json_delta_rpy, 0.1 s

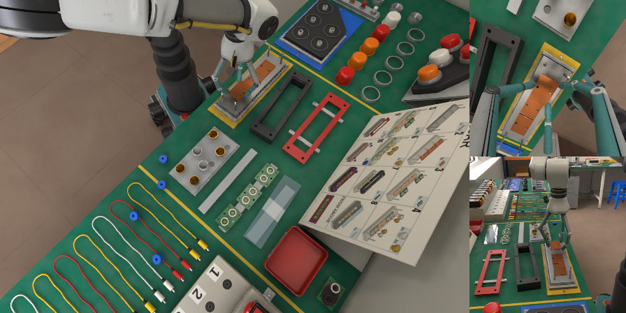R 349 97 837, 0 0 -100, -94 -34 0, 54, tips 0 -36 199, 28 17 199, -28 17 199. Base. Camera 757 -139 1483, -31 17 -93, 50 87 -1

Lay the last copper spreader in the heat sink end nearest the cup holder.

{"arm": {"position": {"x": -0.1, "y": 0.0, "z": -0.5}, "grip": 0.22}}
